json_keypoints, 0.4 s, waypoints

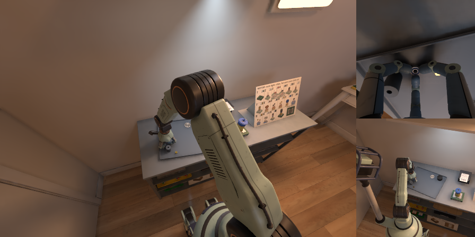R 463 138 806, 1 0 -100, 62 -78 1, 16, tips 0 -17 132, 14 8 132, -13 8 132. Base. Camera 48 187 1515, 64 -20 -74, -30 -95 0
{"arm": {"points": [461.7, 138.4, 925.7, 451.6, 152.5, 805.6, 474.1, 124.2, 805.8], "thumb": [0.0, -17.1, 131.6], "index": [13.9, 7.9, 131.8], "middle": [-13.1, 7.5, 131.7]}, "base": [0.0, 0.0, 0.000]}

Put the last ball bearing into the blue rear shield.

{"arm": {"points": [461.7, 138.4, 930.8, 456.2, 146.7, 810.7, 469.4, 130.1, 810.9], "thumb": [0.0, -9.2, 126.6], "index": [1.9, 0.9, 122.8], "middle": [-2.1, 0.5, 123.8]}, "base": [-0.2, 0.0, 0.000]}
